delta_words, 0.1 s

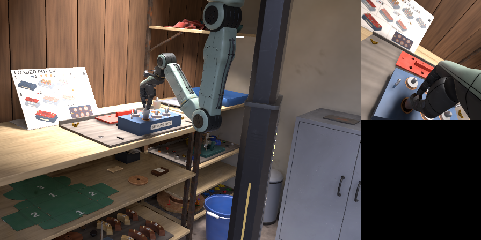R -134 382 1689, 0 100 0, -57 0 82, 2, tips 19 40 149, 22 70 150, 8 54 75, -13 51 68. Base. Camera 528, 2 25 97, 100 -8 0

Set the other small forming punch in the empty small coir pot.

R down 19 tipaway 0 close 2t501512497i501489496m500499501r500499500 B500500500
